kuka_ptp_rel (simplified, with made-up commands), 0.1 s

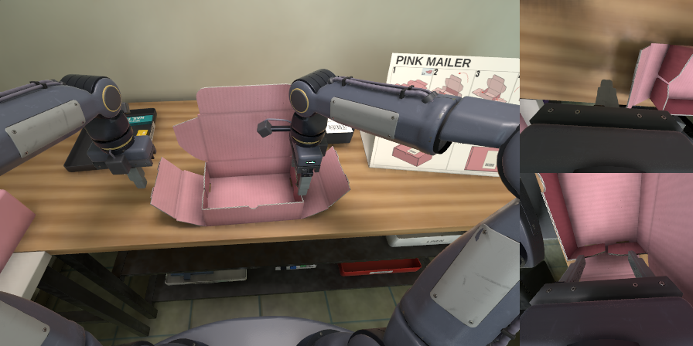R joints -3 23 24 93 -28 76 -55, 440 -120 77, 0 0 -100, 100 2 0, 80. L joints 1 13 7 95 -22 75 12, 432 252 87, 0 -1 -100, 1 -100 1, 0. Torso joints 329. Base. Camera 49 -4 540, 66 -4 -75, -5 -100 0

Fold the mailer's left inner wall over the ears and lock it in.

R: GRIP(80.4)
L: PTP_REL {A1 1.14, A2 -0.26, A3 0.57, A4 -0.69, A5 4.95, A6 0.07, A7 -2.25}
L: GRIP(20.0)
